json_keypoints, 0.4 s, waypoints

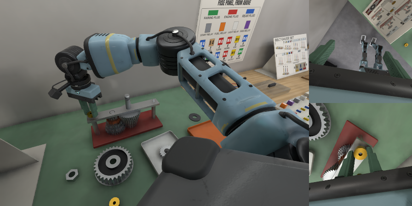R 609 -272 136, 1 -1 -100, 97 26 1, 28. L 425 261 398, 0 0 -100, 0 -100 0, 110. Base. Head -54 36. Camera 155 -71 493, 48 -65 -58, -81 -59 0
{"right": {"points": [608.3, -270.9, 256.2, 586.1, -278.7, 136.0, 632.8, -266.1, 136.3]}, "left": {"points": [425.4, 260.7, 518.3, 425.4, 195.7, 398.2, 425.4, 325.7, 398.3]}, "base": [0.0, 0.0, 0.000], "head": [-0.937, 0.624]}

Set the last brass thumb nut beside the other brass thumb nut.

{"right": {"points": [608.2, -271.0, 256.2, 605.1, -281.4, 136.3, 613.8, -263.4, 136.1]}, "left": {"points": [424.6, 261.5, 518.8, 424.5, 196.6, 398.8, 424.6, 326.6, 398.8]}, "base": [-0.4, -0.3, 0.000], "head": [-0.921, 0.622]}
